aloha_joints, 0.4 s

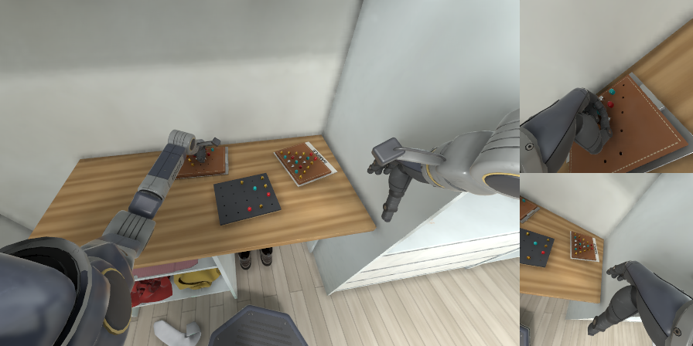R joints 58 94 -56 127 79 -100 64, 385 -184 298, 0 1 -100, 100 2 0, 96, tips 15 -12 123, 21 106 124, 4 106 125, -13 107 122, -28 104 102. L joints 39 49 -47 57 22 -57 20, 657 374 20, 5 1 -100, -95 -31 -5, 0, tips 17 -42 102, 20 -53 104, 7 -43 68, -10 -40 60, -21 -40 55. Torso joints 561. Base. Camera 102 11 621, 65 13 -75, 19 -98 0
[0.682, 0.863, -0.814, 0.998, 0.376, -0.998, 0.355, 0.00, 0.017, -0.042, 0.102, 0.020, -0.053, 0.104, 0.007, -0.043, 0.068, -0.010, -0.040, 0.060, -0.021, -0.040, 0.055, 1.008, 1.640, -0.978, 2.220, 1.382, -1.748, 1.120, 1.00, 0.015, -0.012, 0.123, 0.021, 0.106, 0.124, 0.004, 0.106, 0.125, -0.013, 0.107, 0.122, -0.028, 0.104, 0.102, 0.561, 0.000, 0.000, 0.000]

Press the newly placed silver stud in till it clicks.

[0.670, 0.852, -0.821, 0.937, 0.381, -0.977, 0.346, 0.00, 0.023, -0.069, 0.082, 0.026, -0.026, 0.085, 0.007, -0.044, 0.064, -0.010, -0.041, 0.058, -0.021, -0.040, 0.052, 0.992, 1.650, -0.982, 2.205, 1.383, -1.750, 1.122, 1.00, 0.015, -0.012, 0.123, 0.021, 0.106, 0.124, 0.004, 0.106, 0.125, -0.013, 0.107, 0.122, -0.028, 0.104, 0.102, 0.559, 0.000, 0.000, 0.000]
